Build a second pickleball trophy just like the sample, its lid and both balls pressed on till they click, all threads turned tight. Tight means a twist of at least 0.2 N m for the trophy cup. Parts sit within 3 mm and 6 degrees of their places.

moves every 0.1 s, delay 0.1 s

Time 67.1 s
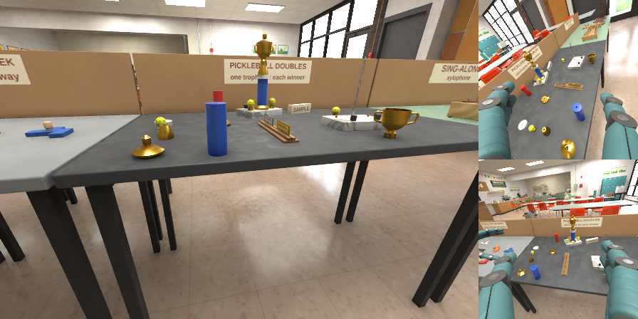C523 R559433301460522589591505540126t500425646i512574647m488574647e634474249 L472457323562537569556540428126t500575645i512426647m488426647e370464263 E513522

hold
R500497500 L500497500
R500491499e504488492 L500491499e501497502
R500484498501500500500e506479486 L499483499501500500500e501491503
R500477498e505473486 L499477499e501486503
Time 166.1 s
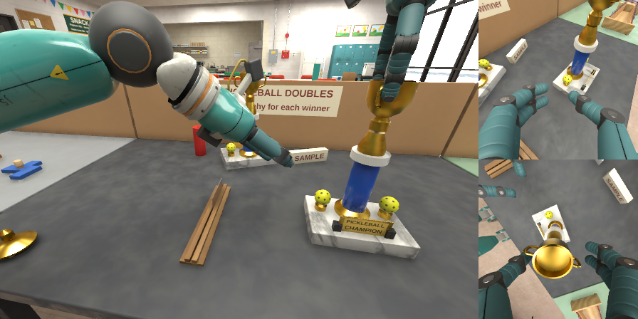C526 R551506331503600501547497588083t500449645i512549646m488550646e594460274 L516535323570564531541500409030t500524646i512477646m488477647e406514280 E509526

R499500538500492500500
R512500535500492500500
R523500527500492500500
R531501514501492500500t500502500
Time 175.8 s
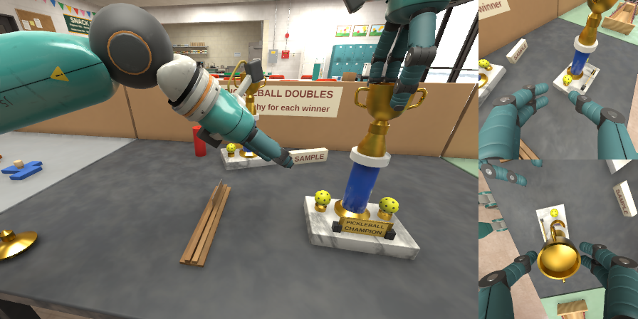C526 R554509325503600501533498594065t500459646i512540646m488540647e602460268 L516535323570564531541500409030t500524646i512477646m488477647e406514280 E509526

R500481500 L481503496501498501500
R503470499502503502500 L468505494502497501500
R507464498504506505500 L459507492502496502500
R511469497507509507500 L454507490502496503500
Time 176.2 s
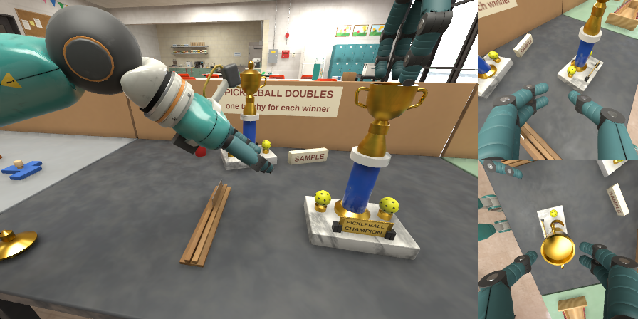C526 R556497325499600505537496593064t500459646i512540646m488540647e604455266 L503537321567565536545503411030t500524646i512477646m488477647e395513273 E509526

R515481496509512509500 L451507489502496503500
R517489496510513510500 L449508490503495503500
R516492497510513510500 L449508490503495503500
R515493497509513510500e525499472 L450508490502496503500
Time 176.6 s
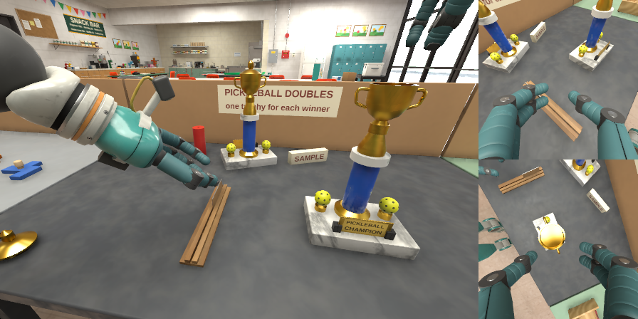C526 R562490323488597520555490583065t500459646i512540646m488540647e615455256 L481541317561566543551509414030t500524646i512477646m488477647e377507259 E509526

R516493496509513510500 L450508490502496503500
R516493496509512510500 L450508490503495503500
R516493496510512510500 L450508490503495503500
R516493496510513509500 L451508490502496503500
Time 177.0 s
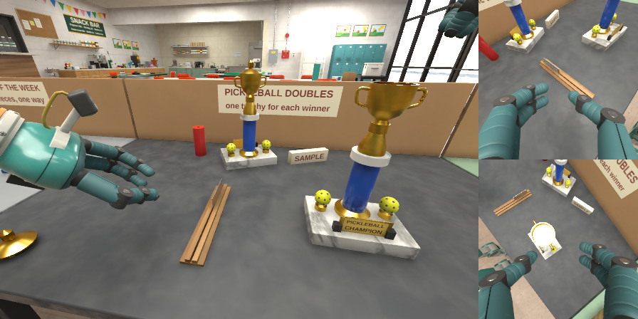C526 R570486322478589540573488567065t500459646i512540646m488540647e625455243 L455545312554567551557515419030t500524646i512477646m488477647e364493243 E509526

R516493496510513509500 L450508490502495503500
R515493497509512510500 L450508491503495503500
R515493497509512510500 L451509490503496503500
R516493497510513510500 L450509490502496503500
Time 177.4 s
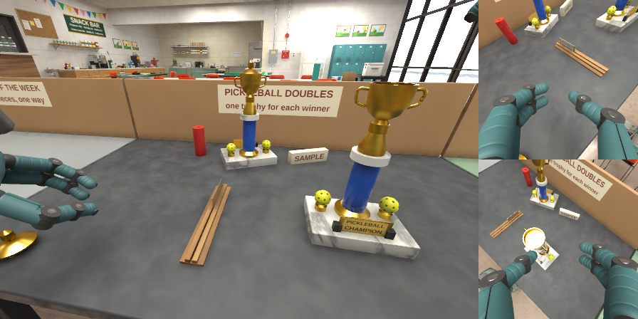C526 R576483321475580554585491552065t500459646i512540646m488540647e631454229 L435548309548567557561520424030t500524646i512477646m488477647e357476229 E509526

R516493496510513510500 L450509490502495503500
R514494496509512509500 L450510490503495503500
R512495497508511508500 L451510491503495503500
R509496498506508506500 L453509492502495503500
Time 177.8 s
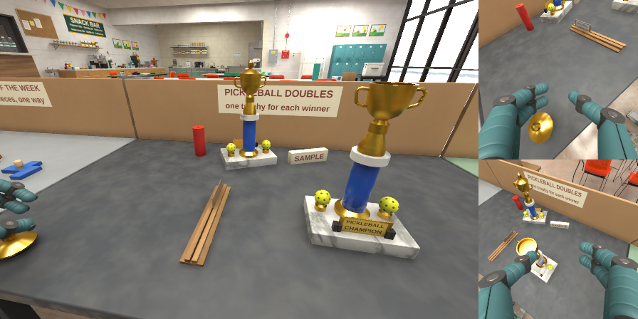C526 R583480320476567571594498533065t500459646i512540646m488540647e634451216 L410552304540566563566527430030t500524646i512477646m488477647e356468218 E509526

R506497499504505504500 L459507492502495503500
L469505494
L479504496501498501500
L489503499
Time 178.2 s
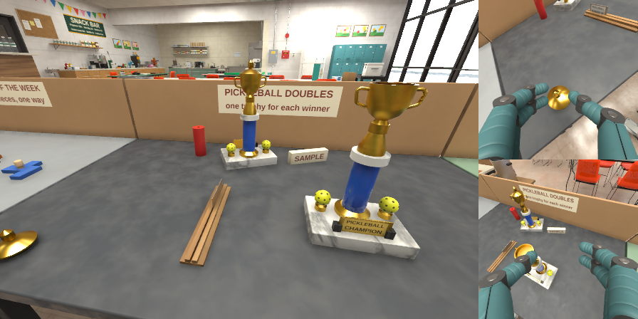C526 R584479320477564573595500530065t500459646i512540646m488540647e634450213 L397554302535566566568530433030t500524646i512477646m488477647e356464212 E509526

L497501500
hold
hold
hold
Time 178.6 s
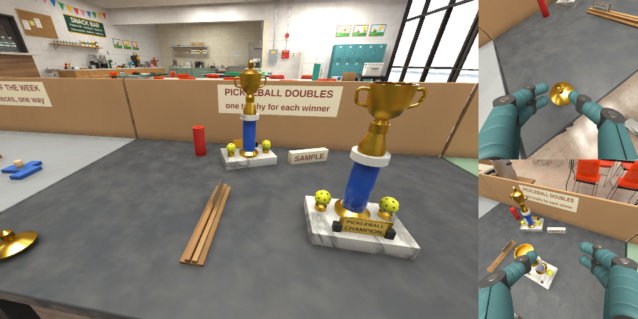C526 R584479320477565573595500531065t500459646i512540646m488540647e634450213 L397554302535566566569530434030t500524646i512477646m488477647e356465212 E509526

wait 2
L501507504
L503513508500499501500
L504517512
L504519513t500495500i500504500m500505500
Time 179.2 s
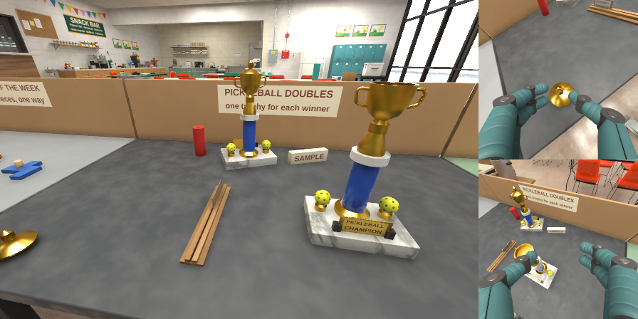C526 R583480320477565573595500531065t500459646i512540646m488540647e634450213 L399559305534566566569530434030t500524646i512477646m488477647e356471214 E509526

L505517512
L504512509t500495500i500504500m500506500
L502506504t500494500i500504500m500506500
L501502501t500495500i500504500m500506500
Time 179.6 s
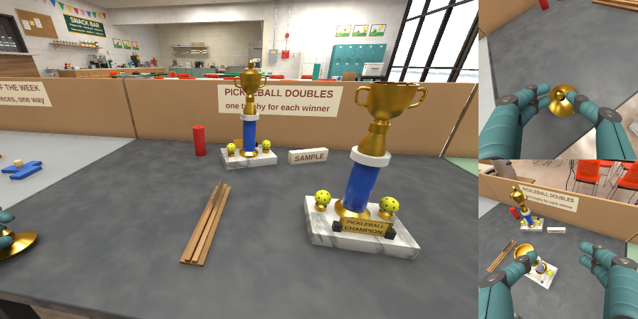C526 R584479320477565573595500531065t500459646i512540646m488540647e634450213 L401564309535566566569530434021t500519646i512481646m488482647e356478218 E509526

Lt500495500i500504500m500506500
L500500500t500495500i500504500m500506500
Lt500494500i500504501m500506500
Lt500500499i500504500m500501499
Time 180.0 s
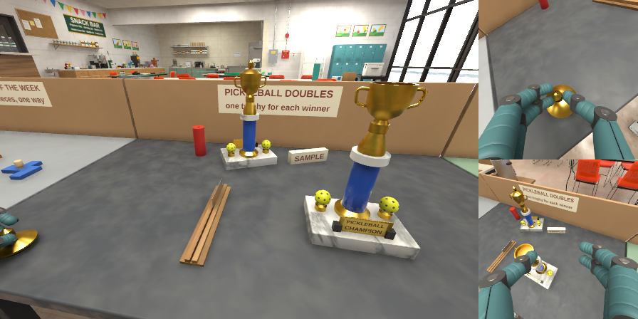C526 R584479320477565573595500531065t500459646i512540646m488540647e634450213 L401564309535566566569530434011t500515646i512485646m488487648e356478218 E509526

L500499500t500500499i500505500
L501492500i500506500
L503483501i500505500
L515473504500502500500i500505500
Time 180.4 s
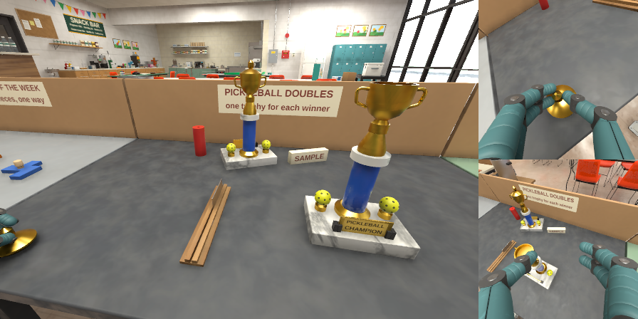C526 R584480320477565573595500531065t500459646i512540646m488540647e634450213 L401562309535566566569530434009t500515646i512490647m488487647e356475218 E509526

L529467507500504500500t500494498i500504498m500504498
L539468510500506500500t500483492i500512494m500513495
L543471512500506500500t500472485i500519489m500521490e502494520
L544473513500506500500t500471482i500521488m500524488
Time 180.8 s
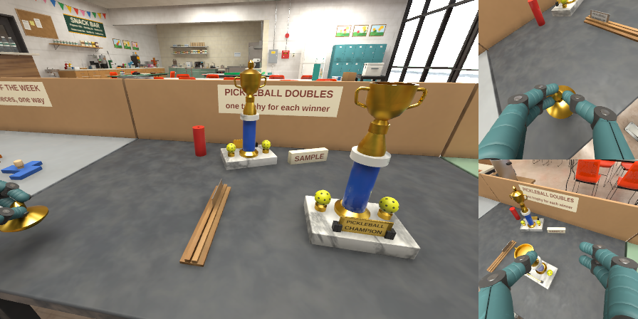C526 R584480320477565573595500530065t500459646i512540646m488540647e634450213 L417547313539567563563530429002t500511644i512496645m488487646e356469224 E509526

R500500500 L545473513500507499500t500473484i500517491m500526487
L545473513500507500500t500482490i500508496m500525488
L544473512500506500500t500486493i500504498m500522490
L544473513500506500500t500489495i500502500m500520492
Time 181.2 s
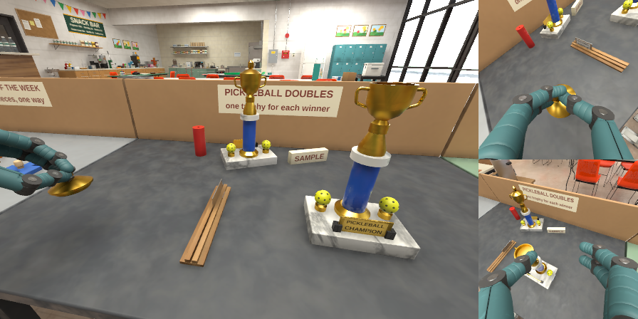C526 R584480320477565573595500530065t500459646i512540646m488540647e634450213 L435537318545567560557530423000t500509643i512504641m488486647e359470237 E509526

L544473514501506500500t500485493i500504498m500522490
L545472514501506499500
L546472514500507499500t500484492i500505497m500523489
L545472514500507500500
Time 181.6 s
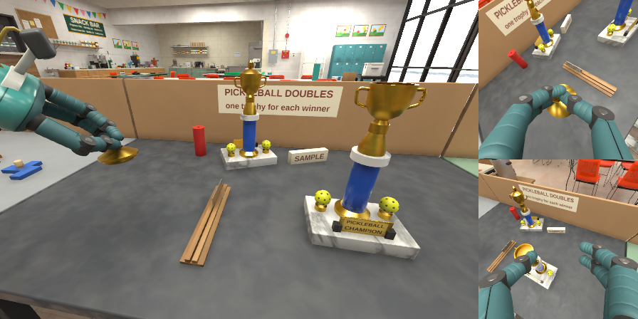C526 R584480320477565573595500530065t500459646i512540646m488540647e634450213 L457523325552567554548530417000t500509644i512503642m488486647e365481252 E509526

L544472513500506500500
L544472513500506499500
L546472514501506499500
L546474513501506500500
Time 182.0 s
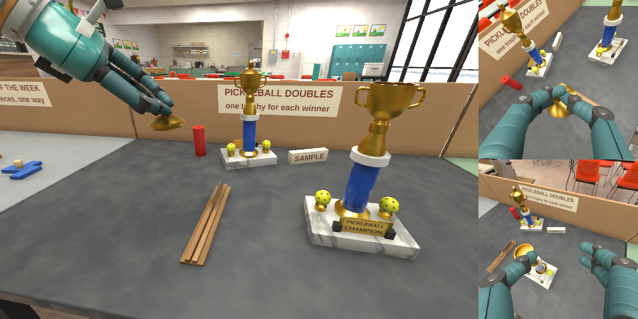C526 R584480320477565573595500530065t500459646i512540646m488540647e634450213 L477511330557566549540530413000t500509644i512504641m488486647e378488270 E509526

L547474512500506500500
L547475510500506499500
L548477507500507499500
L549479504500507500500
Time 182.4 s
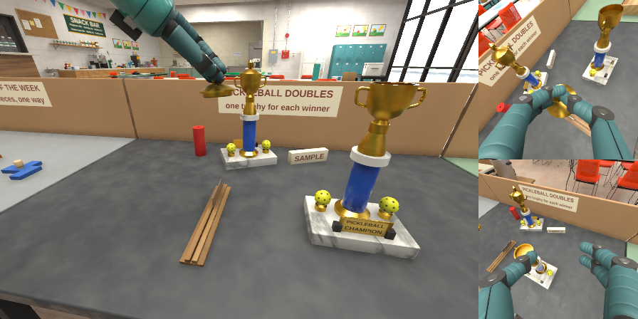C526 R584480320477565573595500530065t500459646i512540646m488540647e634450213 L496502334561566544532530410000t500509644i512504641m488486647e396487286 E509526

L551481501500507500500
L551485497501507500500
L551488493501506499500
L550492487500506499500
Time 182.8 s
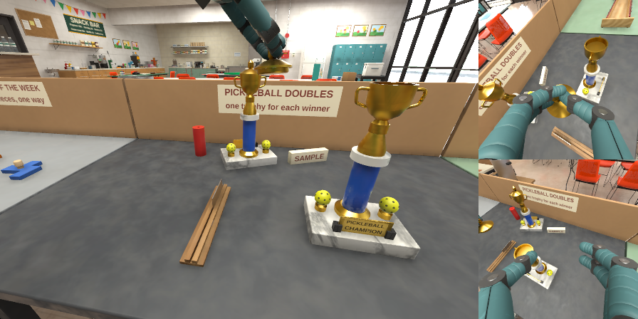C526 R584480320477565573595500530065t500459646i512540646m488540647e634450213 L519494333565567537522530407000t500509644i512504641m488486647e415484296 E509526

L549497483500506500500
L549500481500506500500
L547501482500506499500t500485493m500524489
L539502488500504499500
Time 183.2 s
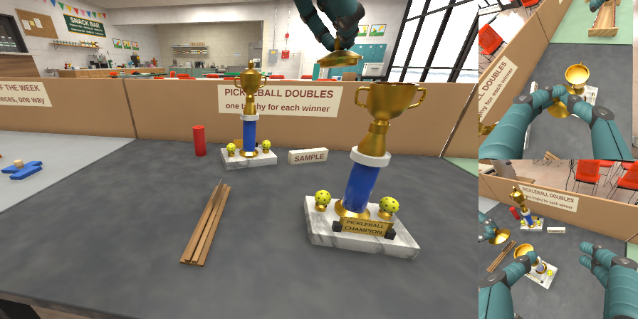C526 R584480320477565573595500530065t500459646i512540646m488540647e634450213 L541493325568567530513530405000t500510644i512504641m488486647e434482300 E509526

L531504494500502500500
L524504499
L517504501
L508503501
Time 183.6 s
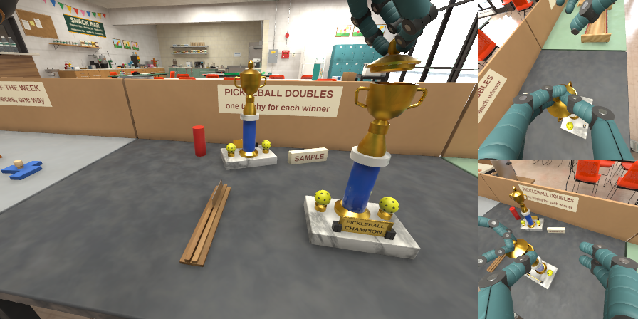C526 R584480320477565573595500531065t500459646i512540646m488540647e634450213 L554495323569567528510530405000t500510644i512504641m488487647e444482300 E509526

hold
L500499500
hold
hold
hold
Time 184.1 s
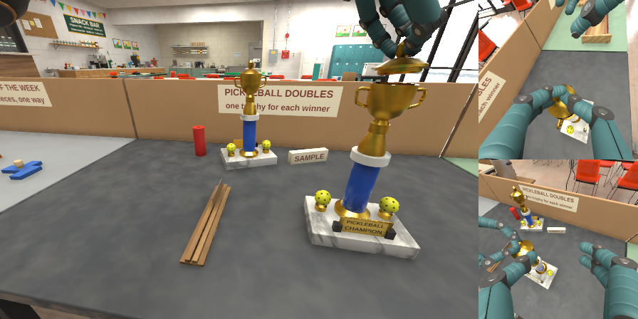C526 R584480320477565573595500531065t500459646i512540646m488540647e634450213 L555495323569567528510530405000t500510644i512504641m488487647e444482300 E509526

hold
L499503499503500501500m500524488
L499505497505500502500
L500507497506500503500
L500507497506500503500
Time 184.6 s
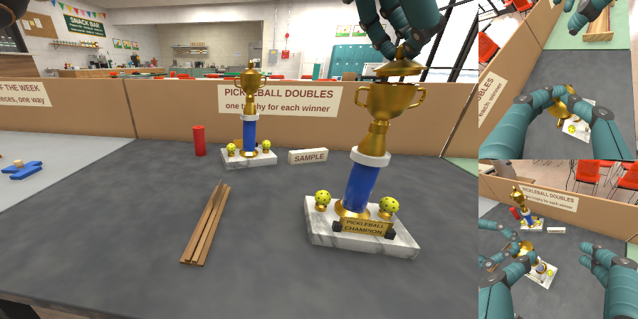C526 R584480320477565573595500531065t500459646i512540646m488540647e634450213 L555497323568566532510535407000t500510644i512504641m488487647e444482300 E509526

L500508498504500502500
L499508500
L500505500
L500502500
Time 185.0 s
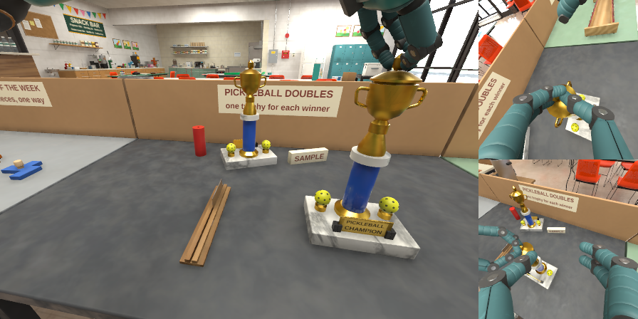C526 R584480320477565573595500531065t500459646i512540646m488540647e634450213 L555500322566566535509540409000t500510644i512504641m488487647e444483300 E509526

hold
hold
L500504500t500481491i500508496m500528485
L500507500t500478488i500510494m500530483
L500511500t500477487i500511493m500531482
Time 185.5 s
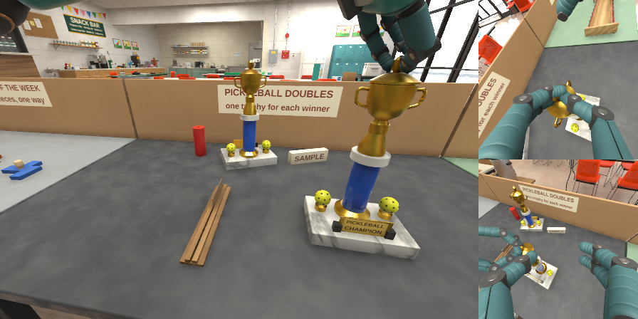C526 R584480320477565573595500531065t500459646i512540646m488540647e634450213 L555500322567566535509540409000t500509644i512504641m488486647e444483300 E509526

L500513501t500478488m500532482
L500513501
Lt500475484i500510494m500528487
L500508502
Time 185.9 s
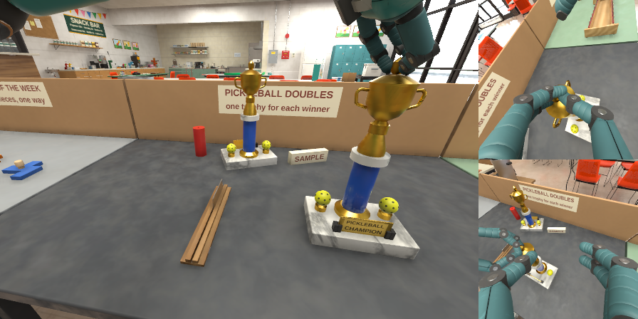C526 R584480320477565573595500531065t500459646i512540646m488540647e635451213 L555501322567565535509540409000t500508643i512505641m488485647e443484300 E509526

L500503502
L500499502
L500497502
L500497501
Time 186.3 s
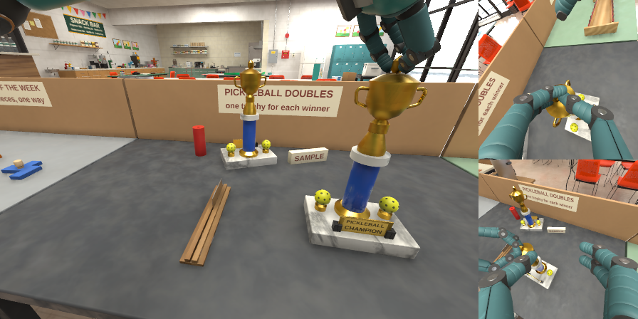C526 R584480320477565573595500531065t500459646i512540646m488540647e634450213 L555500322566567535509539409000t500508643i512505641m488486647e444483300 E509526

hold
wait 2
L500499501
L500500500t500481489i500508496m500521491
L500500500t500493497i500503499m500507498
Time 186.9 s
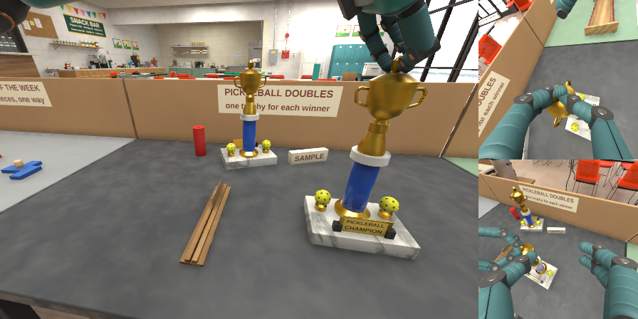C526 R584479320477564573595500531065t500459646i512540646m488540647e634450212 L555500322566566535509540409000t500509643i512505641m488486647e444483300 E509526

Lt500501500i500499500m500499500
Lt500502500i500498500m500498500
Lt500502500i500496500m500496500
Lt500503499i500495500m500496500
Lt500507500i500482503m500492499
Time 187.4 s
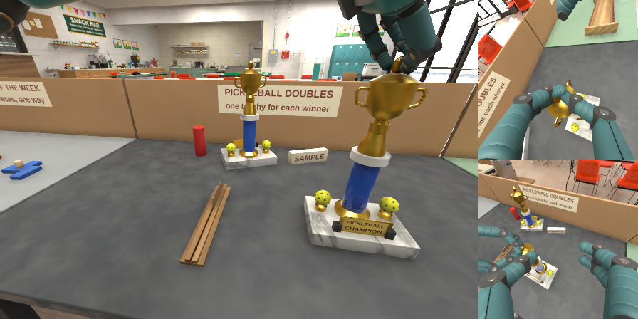C526 R584479320477565573595500531065t500459646i512540646m488540647e634450213 L555500322566566535509540409002t500512644i512502641m488483647e444483300 E509526

Lt500509501i500481504m500496499
Li500479505m500498499
Li500483504m500501500
Lt500502501i500492502
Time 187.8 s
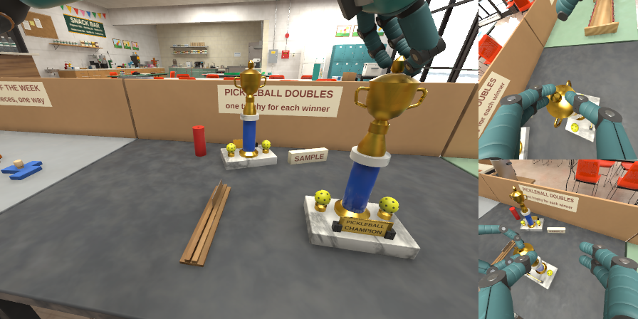C526 R584480320477565573595500531065t500459646i512540646m488540647e634450213 L555500322566566535509540409024t500520645i512481646m488479646e444483300 E509526

Lt500502501i500498501
Li500502500
hold
Lt500502501
L500500500
L496497498
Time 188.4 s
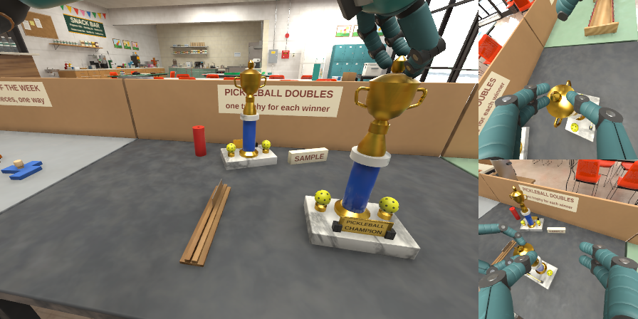C526 R584480320477565573595500531065t500459646i512540646m488540647e634450213 L555500322566566535509540409025t500521646i512479647m488479647e444483300 E509526

L492491495e495499501
L484482491e489495501
L476476488t500499499
L469476484
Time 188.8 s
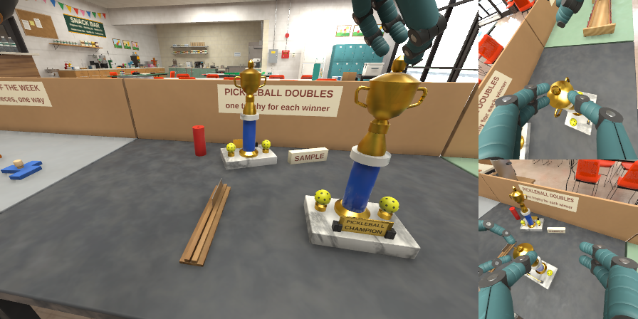C526 R584479320477564573595500531065t500459646i512540646m488540647e634450212 L548493318566566535509540409026t500522646i512479647m488479647e438480300 E509526

L465482481
L466487481
L470490483
L478494488
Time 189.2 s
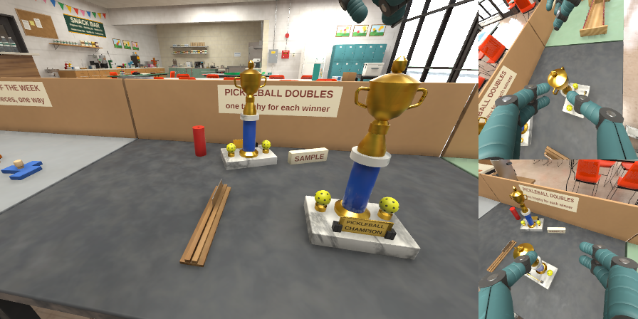C526 R584480320477565573595500531065t500459646i512540646m488540647e634450213 L532486310566566535509540409025t500521645i512479647m488479647e426478300 E509526

L487496493
L495499497
hold
hold
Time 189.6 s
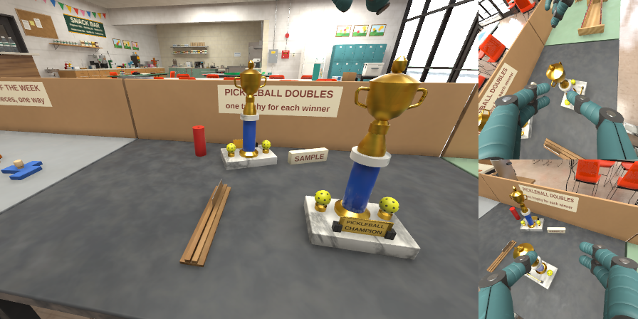C526 R584480320477565573595500531065t500459646i512540646m488540647e634450213 L530485309566566535509540409025t500521645i512479647m488479647e423477299 E509526

hold
L500500500
hold
hold
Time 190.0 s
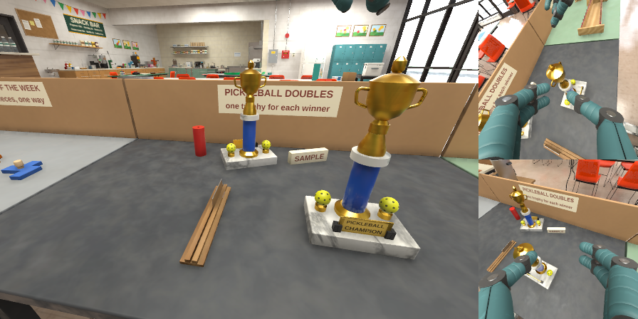C526 R584480320477565573595500531065t500459646i512540646m488540647e634450213 L530485309566566535509540409025t500521645i512479647m488479647e423477299 E509526

hold
hold
hold
hold
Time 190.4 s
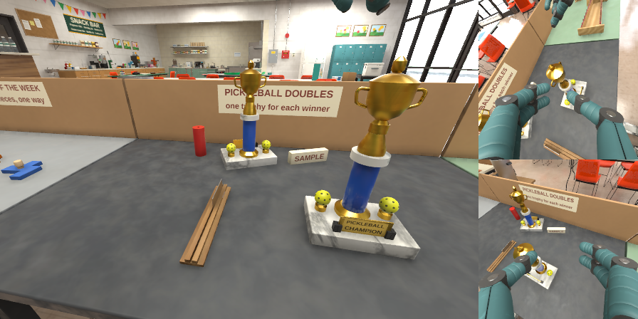C526 R584480320477565573595500531065t500459646i512540646m488540647e634450213 L530485309566566535509540409025t500521645i512479647m488479647e423477299 E509526

done
